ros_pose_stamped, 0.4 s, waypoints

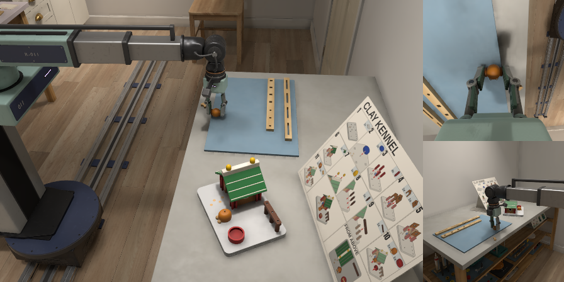R 794 40 39, -1 -7 -100, -99 16 0, 37. Camera 936 -1012 826, -12 74 -66, 99 12 -4
pose: {position: {x: 0.7943, y: 0.0397, z: 0.0395}, orientation: {x: 0.649, y: -0.760, z: 0.023, w: 0.028}}
gripper: {position: 0.0366}

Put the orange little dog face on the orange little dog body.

pose: {position: {x: 0.8103, y: -0.0568, z: 0.1156}, orientation: {x: 0.794, y: -0.608, z: 0.011, w: 0.019}}
gripper: {position: 0.0304}
